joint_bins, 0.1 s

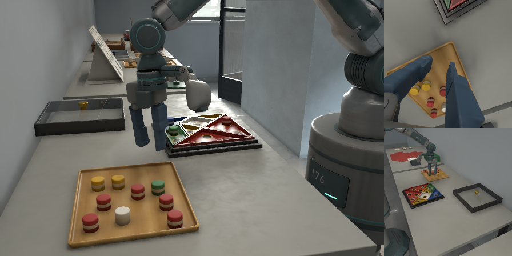R joints 10 38 91 3 55 -50, 606 -94 78, -6 6 -100, -61 79 8, 35. Torso joints 106. Base. Camera 854 653 394, -38 -86 -33, -91 41 0

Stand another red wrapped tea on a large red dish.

120 132 119 129 130 146 99 128 128 128 128
